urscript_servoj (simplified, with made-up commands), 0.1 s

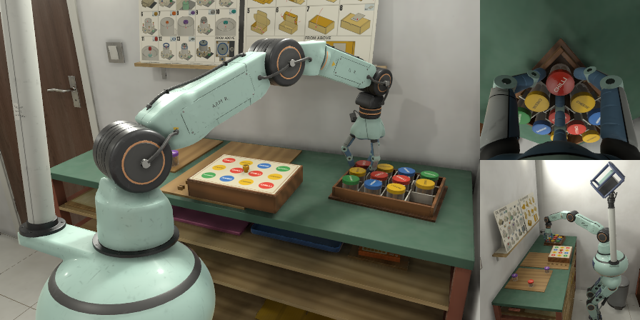R joints 29 58 47 8 68 49, 595 -316 53, 5 4 -100, 18 -98 -4, 52, tips 0 -34 146, 29 16 147, -29 17 147. Torso joints 280. Base. Camera -565 -514 535, 82 43 -37, 45 -89 -5
servoj([0.5014, 1.0059, 0.8179, 0.1355, 1.1835, 0.8469])
rq_move(162)
set_thumb([0.000, -0.034, 0.146])
set_index([0.029, 0.016, 0.147])
set_middle([-0.029, 0.017, 0.147])
set_torso([0.280])
set_base([0.000, 0.000, 0.0000])

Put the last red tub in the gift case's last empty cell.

servoj([0.5017, 0.9810, 0.8131, 0.1339, 1.2127, 0.8509])
rq_move(155)
set_thumb([0.000, -0.036, 0.146])
set_index([0.031, 0.018, 0.147])
set_middle([-0.031, 0.018, 0.147])
